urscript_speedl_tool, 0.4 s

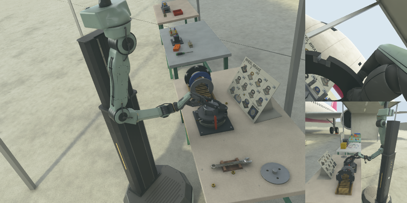R 150 956 1308, 92 37 -15, 39 -88 25, 0, tips 20 43 148, 22 68 150, 8 54 76, -14 51 68. Base. Camera 1156, -11 56 82, 98 19 0

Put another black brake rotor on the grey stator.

speedl(in_tool([-0.004, -0.055, -0.003, -0.19, 0.01, 0.15]), a=5)
rq_move(254)
set_thumb([0.000, 0.000, 0.000])
set_index([0.000, 0.000, 0.000])
set_middle([0.000, 0.000, 0.000])
set_ring([0.000, 0.000, 0.000])
set_base([0.000, 0.000, 0.000])
